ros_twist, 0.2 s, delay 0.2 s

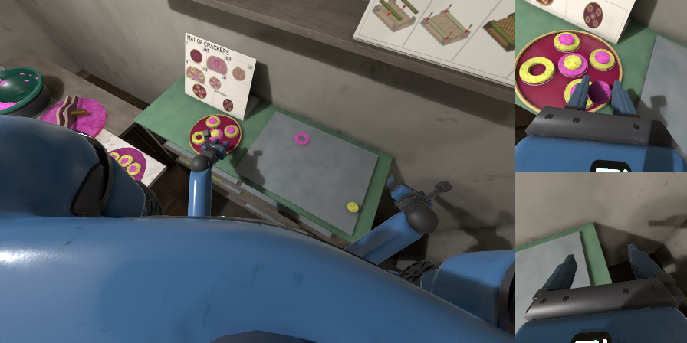R 442 -460 159, 73 -34 -59, -42 -91 0, 94. L 499 295 82, 82 5 -57, 6 -100 0, 42. Camera 89 15 772, 41 11 -91, 25 -97 0

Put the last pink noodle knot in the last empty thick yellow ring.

right_twist: {linear: {x: 0.000, y: 0.000, z: 0.000}, angular: {x: 0.00, y: 0.00, z: 0.00}}
right_gripper: {position: 0.094}
left_twist: {linear: {x: 0.013, y: 0.165, z: -0.028}, angular: {x: -0.03, y: -0.01, z: 0.37}}
left_gripper: {position: 0.042}
